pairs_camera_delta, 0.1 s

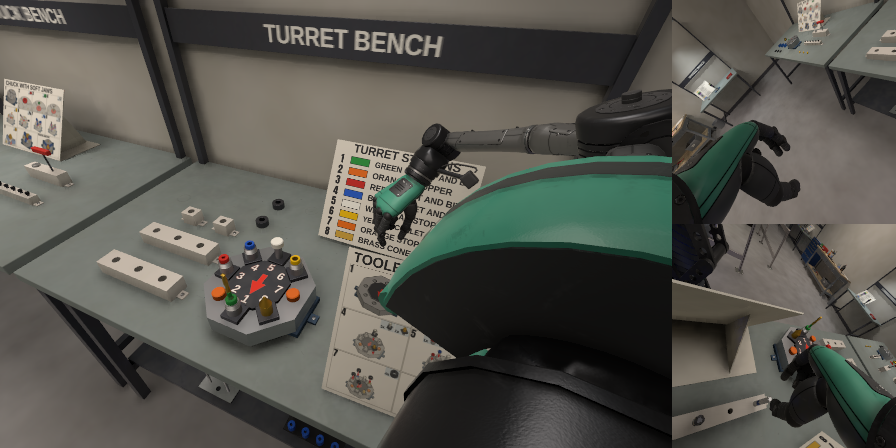R 124 30 720, 0 79 62, -89 28 -36, 18, tips 15 24 124, 15 70 126, 7 43 74, -10 40 66, -21 39 60. L -608 254 48, 0 79 61, 79 38 -49, 43, tips 15 -17 125, 24 -76 125, 6 -76 125, -10 -41 66, -22 -39 59. Base. Head -51 38. Camera 679, 0 -79 -62

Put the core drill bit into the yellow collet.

R: position x=+47 y=+33 z=+3 rotation rx=-0.2 ry=-4.4 rz=-3.8 thumb thumb_x=+0 thumb_y=+1 thumb_z=+0 index index_x=+0 index_y=+0 index_z=+0 middle middle_x=+0 middle_y=+0 middle_z=+0 ring ring_x=+0 ring_y=+0 ring_z=+0 little little_x=+0 little_y=+1 little_z=+0 | L: position x=+0 y=+0 z=+0 thumb thumb_x=+0 thumb_y=+0 thumb_z=+0 middle middle_x=+0 middle_y=+0 middle_z=+0 ring ring_x=+0 ring_y=+0 ring_z=+0 little little_x=+1 little_y=+0 little_z=+0 | base forward=+0 left=+0 turn_left=+0.0
